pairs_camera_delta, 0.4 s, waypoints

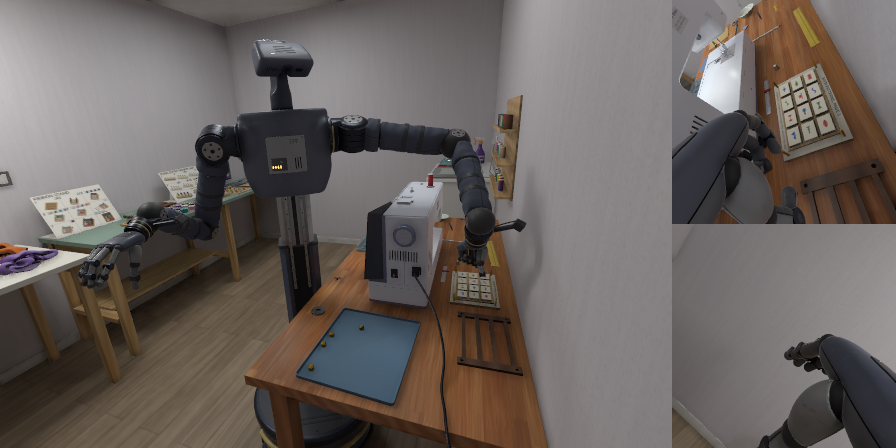R -505 138 750, 1 97 -24, -10 -24 -96, 96, tips 15 -12 123, 21 106 124, 4 106 125, -13 107 122, -28 104 102. L 437 148 995, 15 95 26, -16 28 -95, 24, tips 16 -20 107, 17 -74 107, 6 -44 74, -10 -40 66, -21 -39 60. Base. Camera 644, -7 -95 -30

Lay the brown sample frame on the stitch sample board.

R: position x=+0 y=-1 z=+0 thumb thumb_x=+0 thumb_y=+0 thumb_z=+0 index index_x=+0 index_y=+0 index_z=+0 middle middle_x=+0 middle_y=+0 middle_z=+0 ring ring_x=+0 ring_y=+0 ring_z=+0 little little_x=+0 little_y=+0 little_z=+0 | L: position x=-2 y=+0 z=-19 rotation rx=+1.3 ry=+1.3 rz=-1.0 thumb thumb_x=+0 thumb_y=+1 thumb_z=+0 index index_x=+0 index_y=+0 index_z=+0 middle middle_x=+0 middle_y=+0 middle_z=+0 ring ring_x=+0 ring_y=+0 ring_z=+0 little little_x=+0 little_y=+0 little_z=+0 | base forward=+0 left=+0 turn_left=+0.0
